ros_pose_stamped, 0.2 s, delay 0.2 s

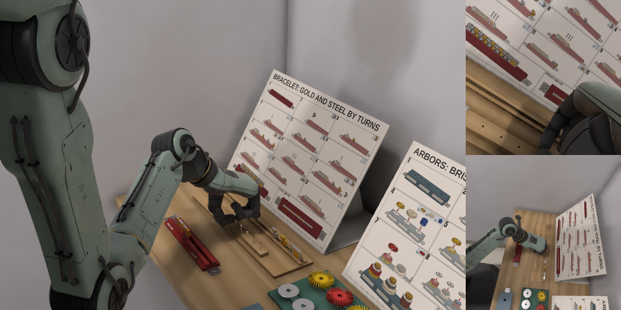R 485 270 28, 7 -1 -100, 100 -5 7, 0, tips 22 46 129, 25 66 131, 8 53 89, -13 49 79. Camera -12 -724 756, 39 80 -45, 89 -45 -2
pose: {position: {x: 0.4848, y: 0.2703, z: 0.0278}, orientation: {x: 0.725, y: 0.688, z: 0.023, w: 0.026}}
gripper: {position: 0.0000}
thumb: {thumb_x: 0.0222, thumb_y: 0.0457, thumb_z: 0.1290}
index: {index_x: 0.0249, index_y: 0.0659, index_z: 0.1313}
middle: {middle_x: 0.0075, middle_y: 0.0525, middle_z: 0.0892}
ring: {ring_x: -0.0134, ring_y: 0.0487, ring_z: 0.0793}

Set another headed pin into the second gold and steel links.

pose: {position: {x: 0.4769, y: 0.2725, z: 0.0517}, orientation: {x: 0.725, y: 0.688, z: 0.023, w: 0.026}}
thumb: {thumb_x: 0.0226, thumb_y: 0.0493, thumb_z: 0.1268}
index: {index_x: 0.0257, index_y: 0.0606, index_z: 0.1287}
middle: {middle_x: 0.0075, middle_y: 0.0526, middle_z: 0.0878}
ring: {ring_x: -0.0135, ring_y: 0.0486, ring_z: 0.0785}
